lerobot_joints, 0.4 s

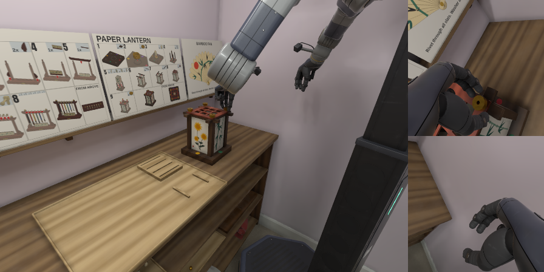R joints -97 76 139 131 -24 -33 -30, 303 -198 328, 0 0 -100, 83 -56 0, 34, tips 15 23 125, 24 71 126, 6 71 125, -10 40 67, -21 39 60. L joints 64 32 -106 95 11 -54 35, 455 112 235, 0 0 -100, -97 26 0, 34, tips 15 -23 124, 24 -71 125, 6 -71 125, -10 -40 66, -22 -39 60. Torso joints 837. Base. Camera -256 693 498, 76 -49 -41, -53 -85 3
{"right_j1.pos": -96.8, "right_j2.pos": 75.6, "right_j3.pos": 139.4, "right_j4.pos": 131.4, "right_j5.pos": -23.9, "right_j6.pos": -32.8, "right_j7.pos": -30.2, "right_grip.pos": 35, "right_thumb_x.pos": 14.9, "right_thumb_y.pos": 22.6, "right_thumb_z.pos": 124.6, "right_index_x.pos": 23.8, "right_index_y.pos": 71.3, "right_index_z.pos": 125.5, "right_middle_x.pos": 6.3, "right_middle_y.pos": 71.2, "right_middle_z.pos": 125.1, "right_ring_x.pos": -9.8, "right_ring_y.pos": 40.2, "right_ring_z.pos": 66.6, "right_little_x.pos": -21.2, "right_little_y.pos": 39.2, "right_little_z.pos": 59.9, "left_j1.pos": 63.9, "left_j2.pos": 32.0, "left_j3.pos": -106.1, "left_j4.pos": 95.4, "left_j5.pos": 10.7, "left_j6.pos": -54.4, "left_j7.pos": 34.8, "left_grip.pos": 35, "left_thumb_x.pos": 15.2, "left_thumb_y.pos": -22.6, "left_thumb_z.pos": 124.2, "left_index_x.pos": 23.9, "left_index_y.pos": -71.0, "left_index_z.pos": 125.2, "left_middle_x.pos": 6.0, "left_middle_y.pos": -71.4, "left_middle_z.pos": 125.3, "left_ring_x.pos": -9.9, "left_ring_y.pos": -40.2, "left_ring_z.pos": 65.9, "left_little_x.pos": -21.6, "left_little_y.pos": -38.7, "left_little_z.pos": 59.6, "t1.pos": 836.7, "forward.pos": 0.0, "left.pos": 0.0, "turn_left.pos": 0.0}

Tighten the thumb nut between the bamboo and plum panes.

{"right_j1.pos": -96.8, "right_j2.pos": 75.5, "right_j3.pos": 139.4, "right_j4.pos": 131.4, "right_j5.pos": -23.9, "right_j6.pos": -32.9, "right_j7.pos": -30.2, "right_grip.pos": 35, "right_thumb_x.pos": 15.0, "right_thumb_y.pos": 22.8, "right_thumb_z.pos": 124.6, "right_index_x.pos": 23.7, "right_index_y.pos": 70.9, "right_index_z.pos": 125.5, "right_middle_x.pos": 6.3, "right_middle_y.pos": 70.7, "right_middle_z.pos": 125.0, "right_ring_x.pos": -9.9, "right_ring_y.pos": 41.1, "right_ring_z.pos": 66.1, "right_little_x.pos": -21.3, "right_little_y.pos": 39.1, "right_little_z.pos": 59.7, "left_j1.pos": 63.9, "left_j2.pos": 32.0, "left_j3.pos": -106.1, "left_j4.pos": 95.4, "left_j5.pos": 10.7, "left_j6.pos": -54.4, "left_j7.pos": 34.8, "left_grip.pos": 20, "left_thumb_x.pos": 15.3, "left_thumb_y.pos": -29.3, "left_thumb_z.pos": 124.2, "left_index_x.pos": 23.9, "left_index_y.pos": -62.2, "left_index_z.pos": 125.3, "left_middle_x.pos": 6.0, "left_middle_y.pos": -62.6, "left_middle_z.pos": 125.4, "left_ring_x.pos": -9.9, "left_ring_y.pos": -40.3, "left_ring_z.pos": 66.0, "left_little_x.pos": -21.4, "left_little_y.pos": -38.7, "left_little_z.pos": 59.5, "t1.pos": 836.7, "forward.pos": 0.0, "left.pos": -0.1, "turn_left.pos": 0.0}
